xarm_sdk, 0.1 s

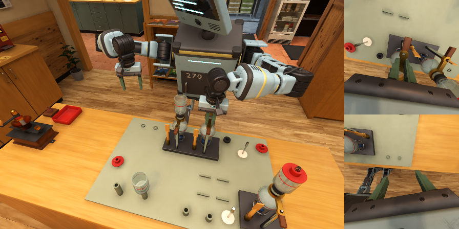R 373 -325 290, 1 1 -100, 30 -95 -1, 72. L 472 70 231, 0 0 -100, 0 -100 0, 13. Base. Camera 1006 38 750, -71 -18 -68, -24 97 -1
right.set_servo_cartesian([373.3, -325.3, 289.9, -179.7, -0.6, 17.5])
right.set_gripper_position(558)
left.set_servo_cartesian([472.4, 69.9, 230.7, 179.9, -0.1, -0.1])
left.set_gripper_position(99)
base.move(0.0, 0.0, 0.0)

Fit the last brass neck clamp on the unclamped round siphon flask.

right.set_servo_cartesian([373.3, -325.3, 290.2, -179.7, -0.6, 17.5])
left.set_servo_cartesian([473.2, 70.6, 225.7, 179.8, 0.0, -0.6])
left.set_gripper_position(1)
